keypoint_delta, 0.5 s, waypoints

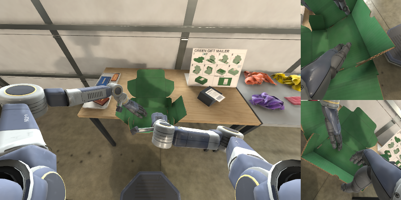R 26 530 270, 0 100 8, -1 -8 100, 73, tips 15 3 124, 21 91 125, 4 91 125, -12 92 122, -28 93 108. L -130 601 377, -26 96 -12, -94 -28 -18, 30, tips 56 -104 75, 27 -143 97, 4 -154 101, -17 -145 97, -41 -124 83. Base. Head 0 49. Camera 1402, 0 75 66, 100 0 0

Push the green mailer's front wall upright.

R508562506500500510499497500t500500501i500500500m500500500r500499500l500501500 L501507501504499498475494493t500500500i500500500m498513513r500499500l500500500 B500500500 E500500
